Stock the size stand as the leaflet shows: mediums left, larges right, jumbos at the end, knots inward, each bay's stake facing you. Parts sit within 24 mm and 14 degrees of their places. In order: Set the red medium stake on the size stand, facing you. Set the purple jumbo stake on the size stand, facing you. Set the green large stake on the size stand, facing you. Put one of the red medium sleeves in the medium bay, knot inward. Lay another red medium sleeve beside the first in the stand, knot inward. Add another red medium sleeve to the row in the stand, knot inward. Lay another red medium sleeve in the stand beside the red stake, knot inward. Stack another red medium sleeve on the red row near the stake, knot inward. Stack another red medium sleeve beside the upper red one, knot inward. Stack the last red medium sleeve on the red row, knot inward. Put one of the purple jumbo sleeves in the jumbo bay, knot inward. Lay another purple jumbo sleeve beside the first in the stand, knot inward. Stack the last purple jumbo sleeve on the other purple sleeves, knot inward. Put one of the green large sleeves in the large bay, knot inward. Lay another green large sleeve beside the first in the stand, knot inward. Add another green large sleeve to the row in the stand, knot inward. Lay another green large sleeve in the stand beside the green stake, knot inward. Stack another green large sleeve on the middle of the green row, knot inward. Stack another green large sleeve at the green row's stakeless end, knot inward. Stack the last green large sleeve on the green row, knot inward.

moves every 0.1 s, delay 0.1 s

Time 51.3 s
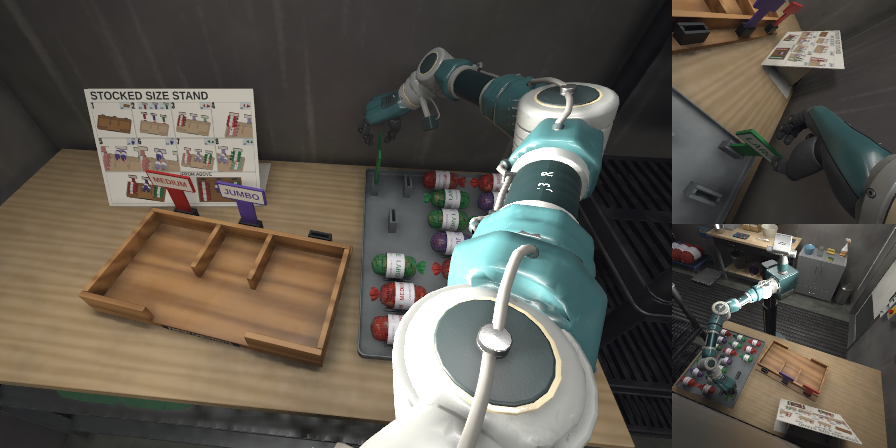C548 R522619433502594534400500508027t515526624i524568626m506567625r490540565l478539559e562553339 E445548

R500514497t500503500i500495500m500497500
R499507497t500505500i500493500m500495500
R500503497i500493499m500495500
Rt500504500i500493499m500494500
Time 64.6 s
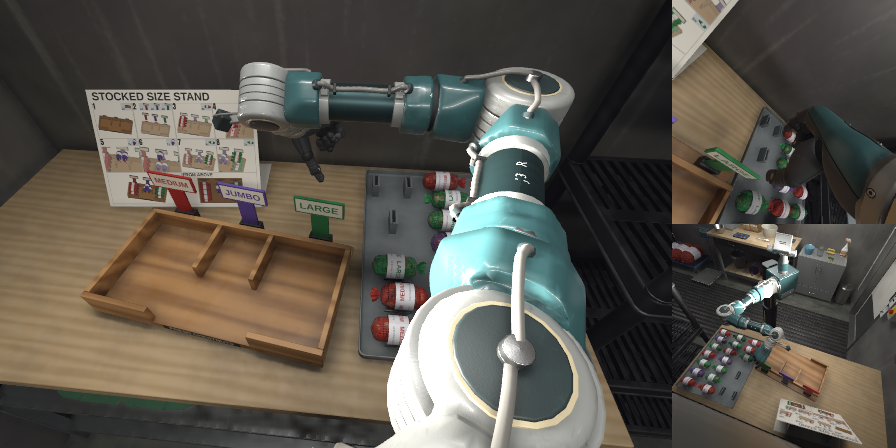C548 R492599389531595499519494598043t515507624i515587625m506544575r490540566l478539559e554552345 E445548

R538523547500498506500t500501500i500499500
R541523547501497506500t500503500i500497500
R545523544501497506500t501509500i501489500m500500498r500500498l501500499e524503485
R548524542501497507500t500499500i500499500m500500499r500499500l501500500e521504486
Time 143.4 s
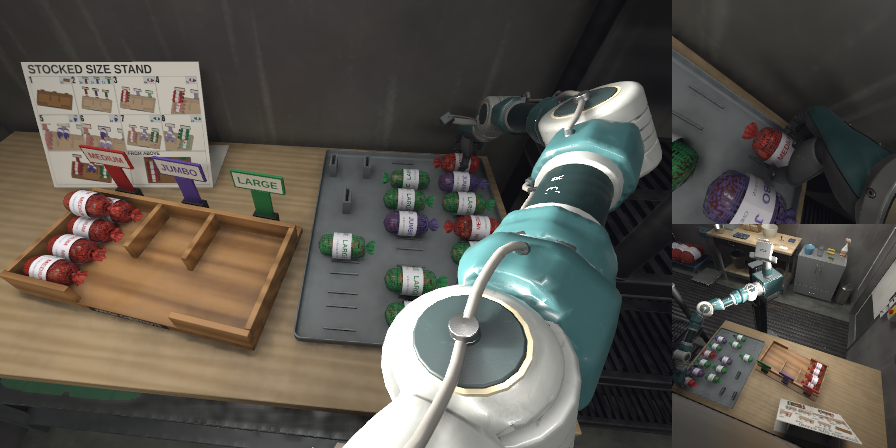C548 R578634434500600500508500600035t515512624i515580625m506544574r490541566l478539559e570551334 E445548

Rt500503500i500496500
Rt501511499i501491499m500500498r500500498l501500498
Rt501519498i501486498m500500497r500500497
Rt501518498i502484497m500500497r500500497l501501497
Rt501519498i502482497m500500497r500500497
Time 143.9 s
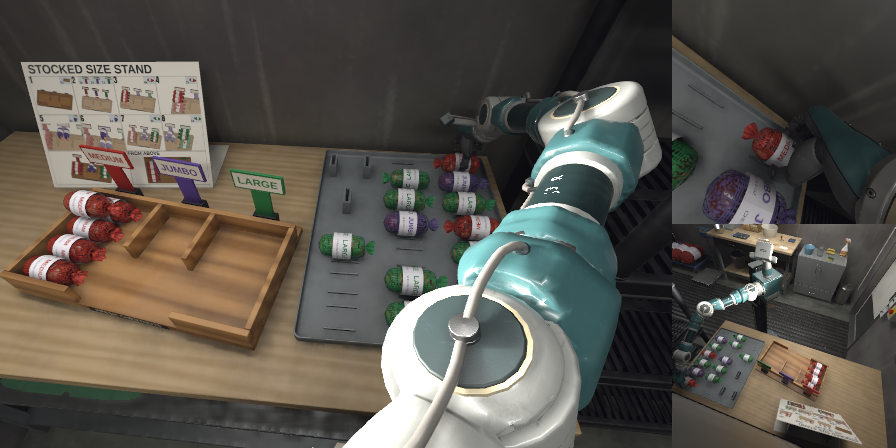C548 R578635434500600500508500600033t515513624i515578625m506544571r490541563l479539557e570551334 E445548

Rm500500497r500500497l501500498
Rm500500497r500500497l500500498
Rt501519497m500500497r500500497l500500498
R497498497
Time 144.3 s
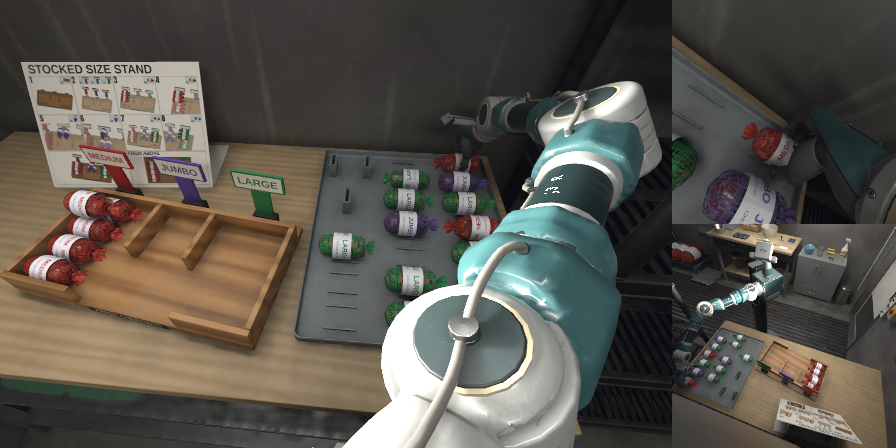C548 R578635434500600500508500600033t515513624i515577625m506544567r490541560l479540554e570551334 E445548

R496497496m500500497r500501497l500501498
hold
Rm500500497l500501498
hold
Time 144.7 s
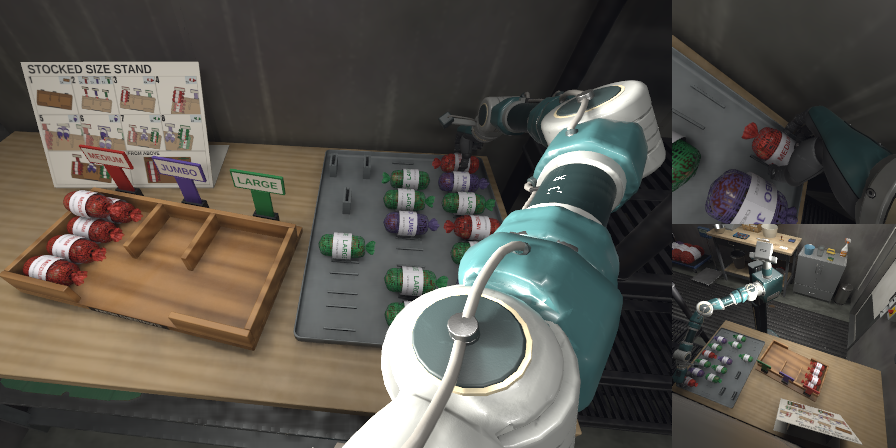C548 R578635433500600500508500600033t515513624i515578626m506544564r490541557l478541552e570551333 E445548

Rm500501498r499501499l500501499
R498497497
R498492497
R498485497
R498475496
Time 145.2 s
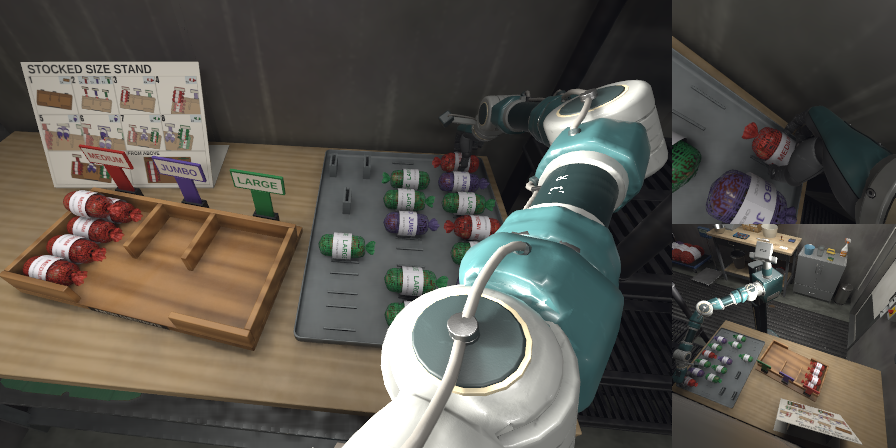C548 R577632433500600500508500600033t515513624i515578626m506545562r490542556l478542551e571550332 E445548

R496465495500499500500
R493453493500497500500
R489445490499495500500
R484440486499492500500
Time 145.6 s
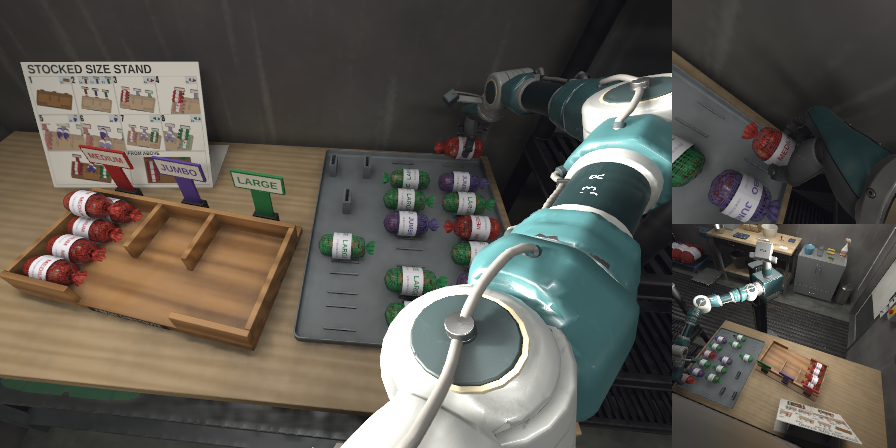C548 R575615431500600500504500600033t515513624i515578626m506545562r490542556l478542551e577544326 E445548

R479439483499490500500
R475441481499487500500
R472445479498485500500
R466454477497482501500
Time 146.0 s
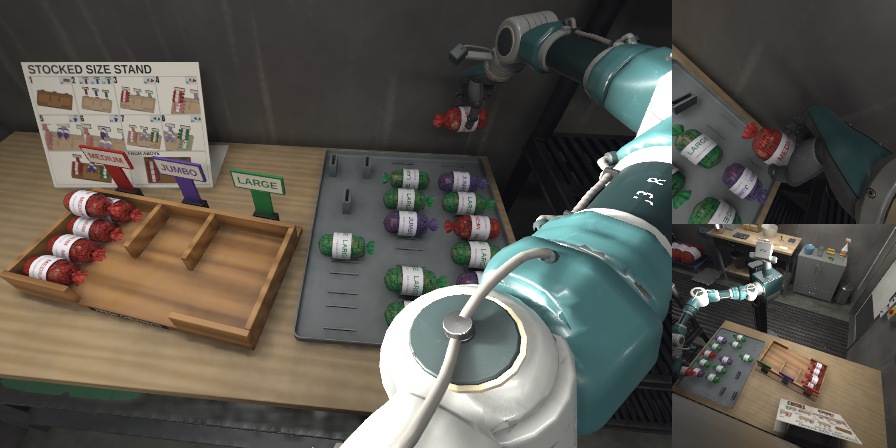C548 R566591424501600498487502599033t515513624i515578626m506545562r490542556l478542551e583538319 E445548

R460465474497480500500
R452478470497476500500
R446488467497473499500
R442495465497471499500
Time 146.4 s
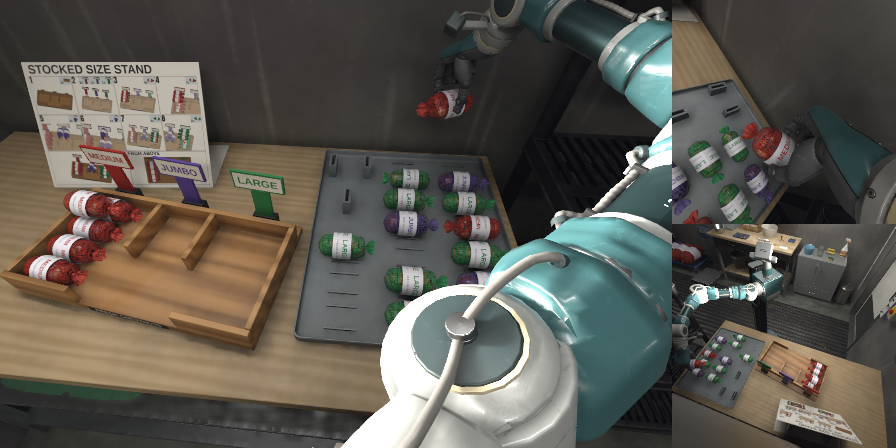C548 R548581413503600496456505590033t515513624i515578626m506545562r490542556l478542551e585537316 E445548

R440499465496470499500e497509506
R438500465496469499500e493513513
R437500466497469498500
R436500468497469498500
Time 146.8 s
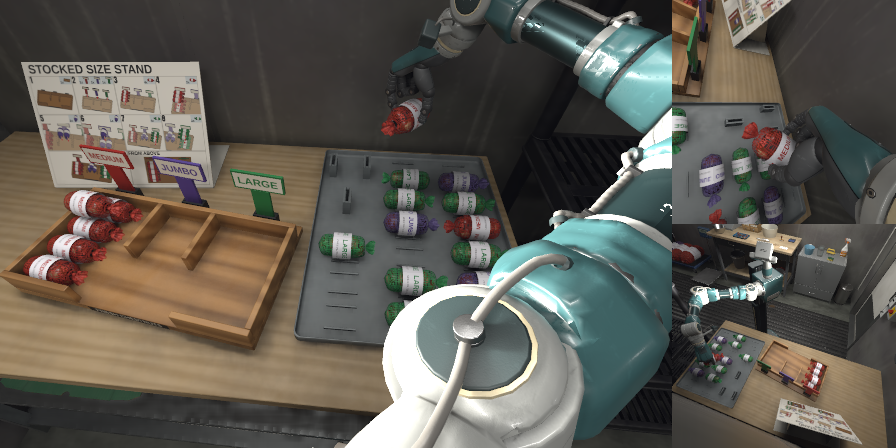C548 R524581399509599494423510563033t515513624i515578626m506545562r490542556l478542551e583540319 E445548

R436501469497469498500
R435500471498469498500
R435500471498469497500
R435499472499469497500
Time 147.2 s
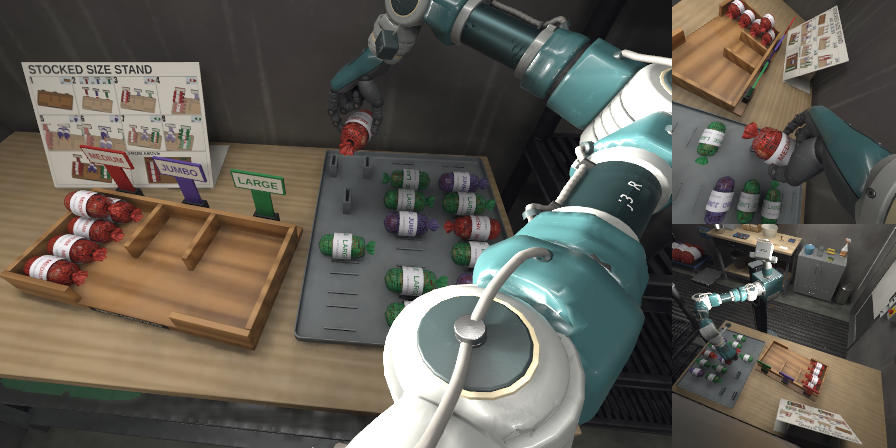C548 R499581388515599497404515524033t515513624i515578626m506545562r490542556l478542551e573545331 E445548

R435500473499470497500
R435499475499470497500
R434499476500470497500
R434499477500469497500
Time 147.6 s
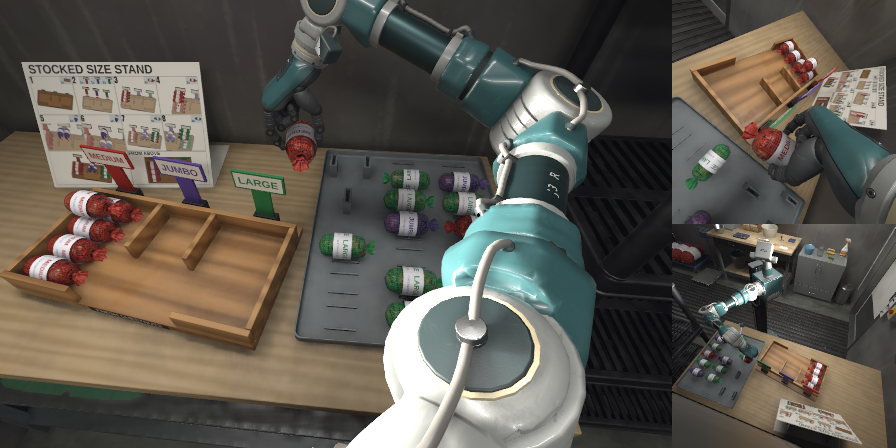C548 R472581378519598504404520482033t515513624i515578626m506545562r490542556l478542551e553554345 E445548

R434500479501469497500e429514523
R434499480501470498500e427507517
R434499481502470498500
R435502482502470498500
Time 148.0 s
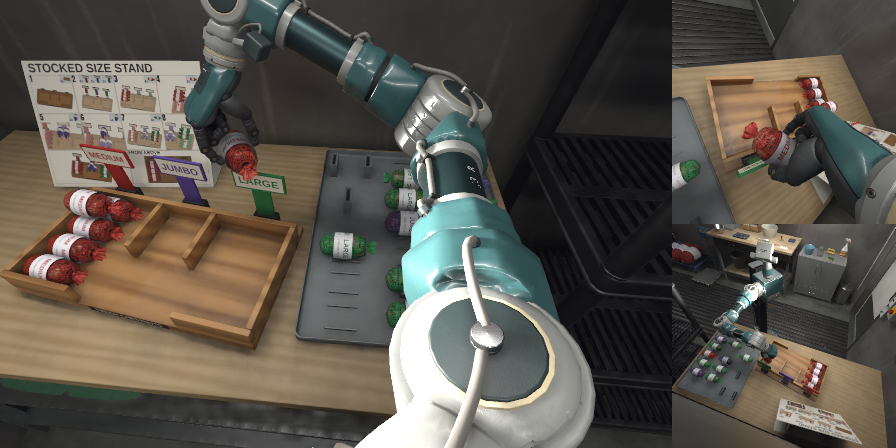C548 R446581371519597514421523444033t515513624i515578626m506545562r490542556l478542551e524557353 E445548

R436506483502471497500
R437512484502472498500
R439518486503472498500
R444523488503474499500
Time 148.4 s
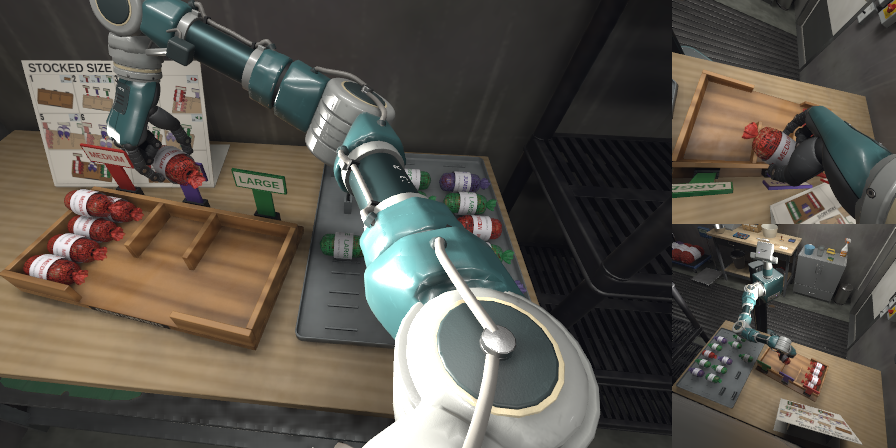C548 R420586366515596523450528418033t515513624i515578626m506545562r490542556l478542551e494557350 E445548

R450526490503476499500
R460525493502481500500
R470521495502486500500
R482515497501491501500
